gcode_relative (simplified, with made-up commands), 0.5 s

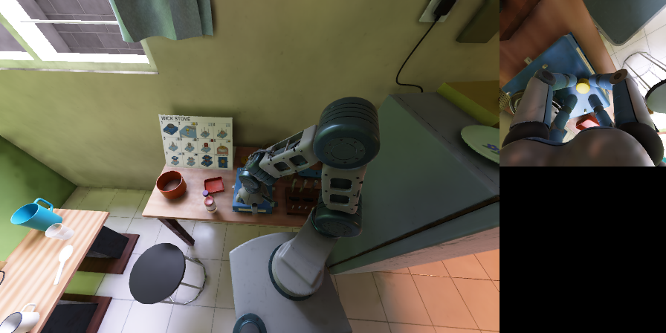R 348 70 84, 14 -3 -99, 6 100 -3, 38, tips 0 -28 157, 28 0 158, 0 28 158, -28 0 157. Base. Head -11 52. Camera 13 148 774, 60 -12 -79, -19 -98 0

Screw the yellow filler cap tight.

G91 G1 X0.4 Y0.2 Z-1.1 A-5.4 B5.2 C57.4 S37.6
